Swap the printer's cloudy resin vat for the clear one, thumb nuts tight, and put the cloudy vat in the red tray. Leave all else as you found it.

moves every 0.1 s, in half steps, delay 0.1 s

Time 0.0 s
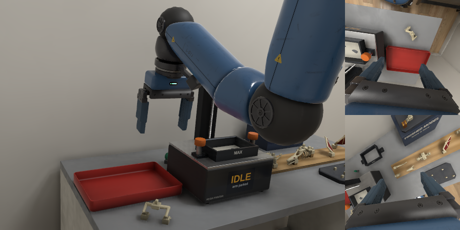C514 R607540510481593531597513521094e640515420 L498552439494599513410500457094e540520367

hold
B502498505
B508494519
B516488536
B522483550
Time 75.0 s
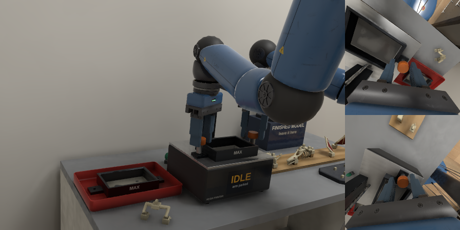C514 R562566481500600500596500471040e627519436 L523566460500600500446500416040e548517384

R500498500500392500500 L498498499500392500500
R500498500500400500500 L500500500501400498500
R500500500500438500500 L500500500501438498500
L500500500500478500500
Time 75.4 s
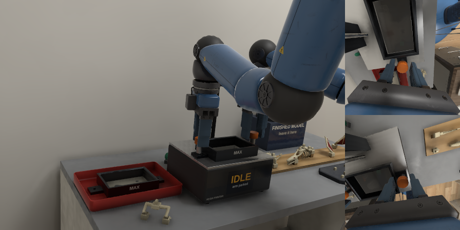C514 R562566481501600500587500549040e626519436 L523566460500600500522500403040e548517384

hold
R500498500502500501460 L500500500500500500460
hold
R501500498
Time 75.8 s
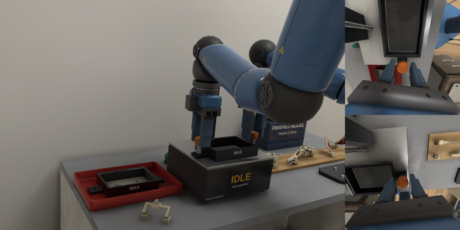C514 R562566481500600500583500556040e627519436 L523566460500600500532500405040e548517384

hold
hold
hold
R500500500498508499500 L500498500500508500500
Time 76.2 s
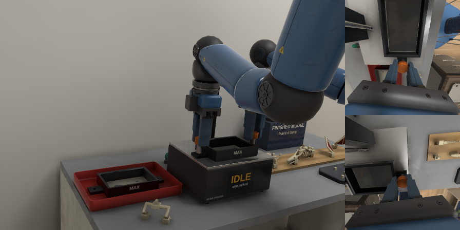C514 R562566481500600501583500556026e627519435 L523566460500600500532500405026e548517384

R500500500498546499500 L500498500500546500500
R500500500500586500500 L500498500500586500500
R498500499500604500500 L500498500500604500500
R498500499500606500500 L500498500500608500500
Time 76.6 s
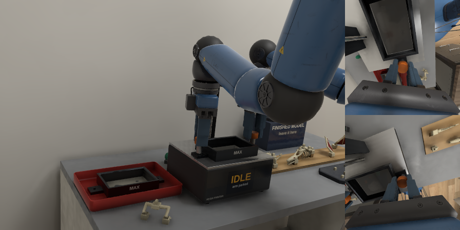C514 R562566481500600500597500525026e627519436 L523566460500600500498500400026e548517384

R498500499500606500500 L502498501500608500500
R498500499500608500500 L502498501500608500500
R498500499500608500500 L500498503500608500500
R496500499500608500500 L500498503500608500500
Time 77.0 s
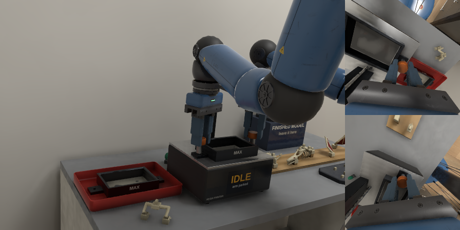C514 R563566481500600500585500447026e627519436 L523566459500600500425500433026e548517384

R496500499500608500500 L500498503500608500500
R496500499500608500500 L502498504500608500500
R496500499500606500500 L503498503500608500500
R496500502502606501500 L503498503501608498500
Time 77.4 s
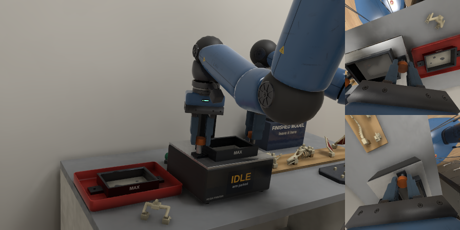C514 R563566481500600500518500402026e627519435 L523566459500600500400500509026e548517384

R496500502502608501500 L503498503501608498500
R496500502502608501500 L503498503500608500500
R496500502502608501500 L503498503501608498500
R496500502500608500500 L504498501501608498500
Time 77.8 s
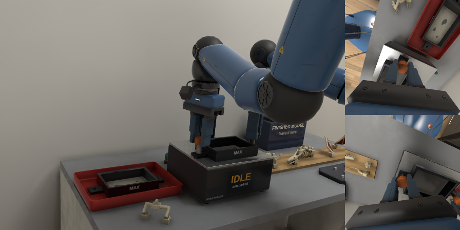C514 R563566481500600500441500419026e627519435 L523566460500600500439500579026e548517385

R497500503500608500500 L504498501500608500500
R497500503503608500500 L504498501500608500500
R497500503503608500500 L504498501501608498500
R497500503500608500500 L506498499498608499500
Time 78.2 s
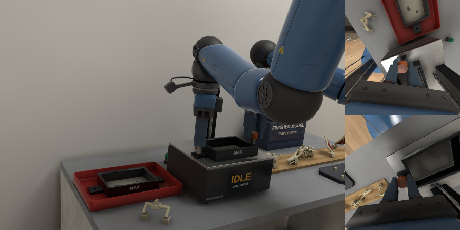C514 R563566481500600499401500489026e627520435 L523566460500600500516500599026e548517384

R499500504500608500500 L506498499500608500500
R499500504501600498514 L506498499500602497514
R499500504501562498500 L504498498498564499500
R500500503500522500500 L504498498500522500500
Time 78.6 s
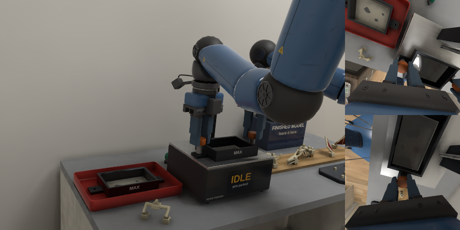C514 R562566481500600500423500563026e627519435 L523566460500600500582500557026e548517385

hold
hold
hold
hold
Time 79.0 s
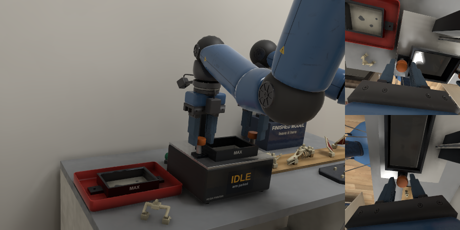C514 R563566481500600499429500571040e627519436 L523566460500600500588500548040e548517384

hold
hold
R500498500500454500500 L500500500500454500500
R500500500500408500500 L500500500500408500500
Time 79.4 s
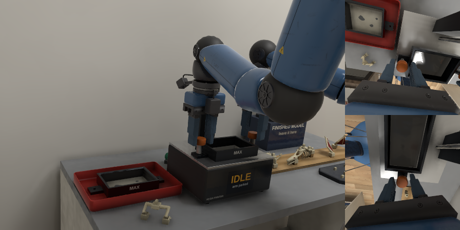C514 R562566481500600500426500567040e627519436 L523566460500600500585500553040e548517384

R500500500500394500500 L500500500500394500500
R500500500500394500500 L500500500500394500500
R500498500500394500500 L500500500500394500500
R500498500500392500500 L500498500500392500500
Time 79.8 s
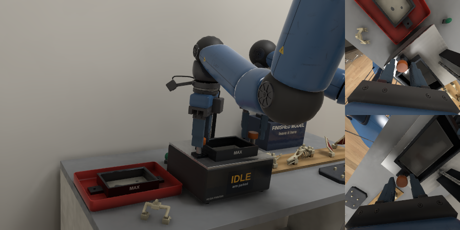C514 R562566481500600500400500504040e627519436 L523566460500600500531500595040e548517384

R500500500500392500500 L501498498500392500500
R500500500500392500500 L501500498500392500500
R500500500500392500500 L500500500500392500500
R500500500500392500500 L500500500500392500500
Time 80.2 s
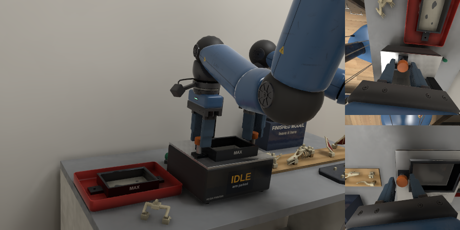C514 R562566481500600500429500429040e626519436 L523566460500600500451500587040e548517384

R501500498500394500500 L500500500500394500500
R501498498500392500500 L500500500500392500500
R500498500500392500500 L500498500500392500500
R500500500500394500500 L501498498500394500500
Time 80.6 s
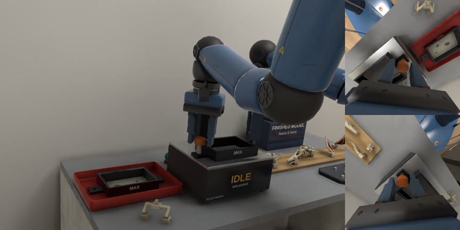C514 R562566481500600500504500400040e627519435 L523566460500600500403500523040e548517384

R500500500500392500500 L500500500500394500500
R500500500500392500500 L500500500500392500500
R500500500500392500500 L500500500500392500500
R500498500500392500500 L500500500500392500500
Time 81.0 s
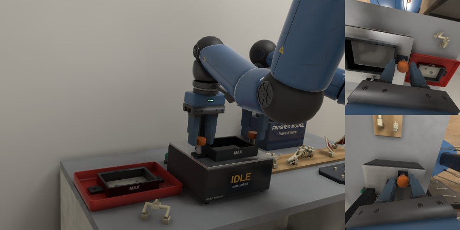C514 R562566481500600500576500435040e627519435 L523566460500600500417500445040e548517385

R500498500500392500500 L500500500500392500500
R500500500500394500500 L500498500500392500500
R501500498500394500500 L500498500500392500500
R500498500500400500500 L500500500502400501500
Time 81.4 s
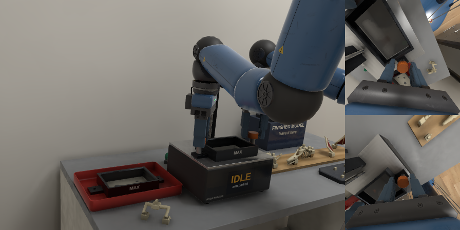C514 R562566481500600500599500512040e627519436 L523566460500600499484499401040e548517385

R500500500500438500500 L501500498502438501500
R500500500500478500500
hold
R500498500500500500460 L500500500500500500460
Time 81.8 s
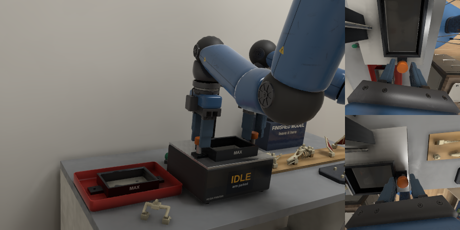C514 R562566481500600500582500557040e627519436 L523566460500600500532500405040e548517384

hold
hold
hold
R501500498
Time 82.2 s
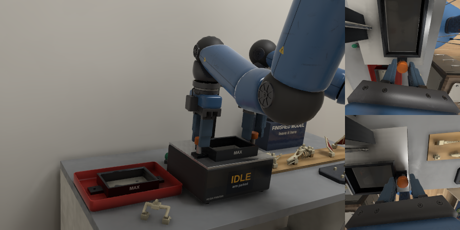C514 R562566481500600500582500557032e626519436 L523566460500600500532500405027e548517384

hold
R501500498500508500500 L500500500500508500500
R501500498500546500500 L500500500500546500500
R501500498500586500500 L500500500500586500500
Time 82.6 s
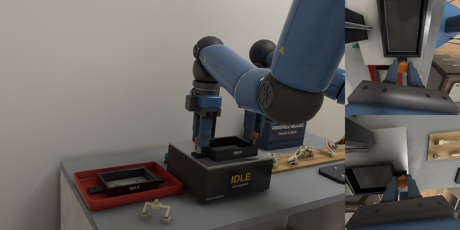C514 R562566481500600500586500551026e627519436 L523566460500600500525500403026e548517384

R500500497500604500500 L500500500500604500500
R498500499500608500500 L500500500500608500500
R498500499502610501500 L500500500500608500500
R498500499502610501500 L502500501498608499500
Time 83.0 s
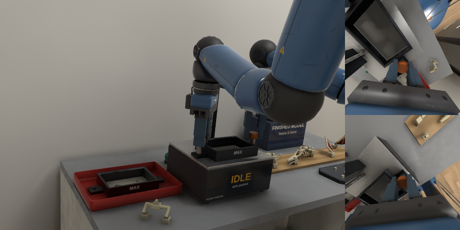C514 R563566481500600500599500486026e627519436 L523566460500600500458500409026e548518384

R498500499500608500500 L502500501498608499500
R497500497500608500500 L502500501500608500500
R496500499502608501500 L502500501500608500500
R496500499502608501500 L503500503500608500500
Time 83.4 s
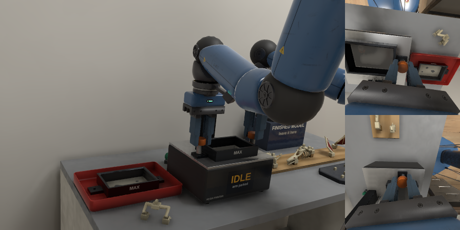C514 R563566481500600500557500418026e627519435 L523566459500600500405500469026e548518384

R496500499502610501500 L503500503500608500500
R496500502502610501500 L503498503500608500500
R496500502502608501500 L503500503500608500500
R496500502502608501500 L503500503500608500500
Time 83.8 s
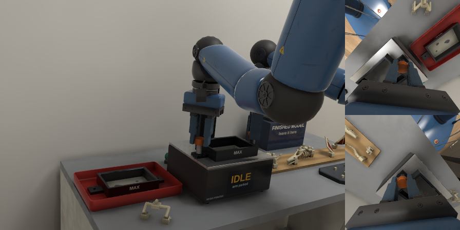C514 R563566481500600500468500405026e627520435 L523566459500600500418500557026e548517384

R495500503502608501500 L504500501500608500500
R495500503502610501500 L504500501500608500500
R496500505502610501500 L504500501500608500500
R496500505502608501500 L504500501500608500500
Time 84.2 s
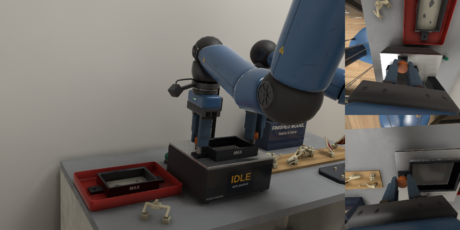C514 R563566481500600500414500449026e627520435 L523566460500600500476500597026e548517384

R498500506502610501500 L506500499500608500500
R499500504502610501500 L506500499500608500500
R499500504503608500500 L506500499498608499500
R499500504501602498514 L506500499498600499514
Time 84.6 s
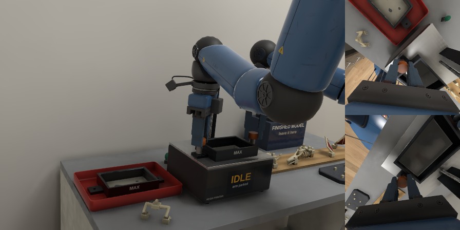C514 R562566481500600500404500529026e627520435 L523566460500600500554500584026e548517384

R499500504500564500500 L504500498500562500500
R502500504502524501500 L504500498498522499500
L504498498498504499500
hold
